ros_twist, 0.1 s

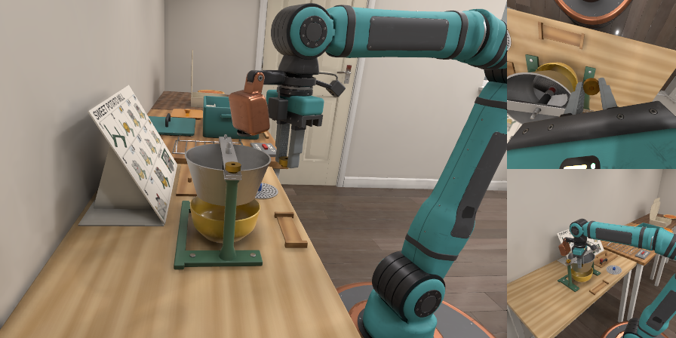R 438 96 222, 0 1 -100, -46 89 1, 27. Camera 575 724 425, -11 -93 -34, -99 9 8

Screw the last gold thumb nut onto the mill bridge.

twist: {linear: {x: 0.107, y: -0.214, z: 0.009}, angular: {x: 0.01, y: -0.01, z: 1.00}}
gripper: {position: 0.000}
